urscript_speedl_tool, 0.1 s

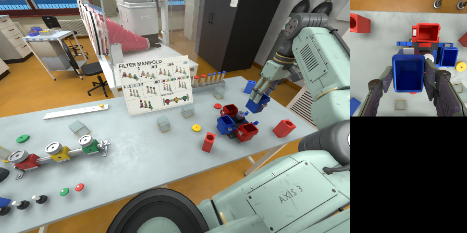R 372 326 440, -2 100 0, -95 -2 -32, 52. Base. Head -17 46. Camera 550, 0 72 70, 100 0 0

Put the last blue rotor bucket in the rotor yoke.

speedl(in_tool([0.004, -0.025, 0.128, -0.02, 0.01, 0.04]), a=5)
rq_move(165)
set_base([0.000, 0.000, 0.00])
set_head([0.00, 0.00])
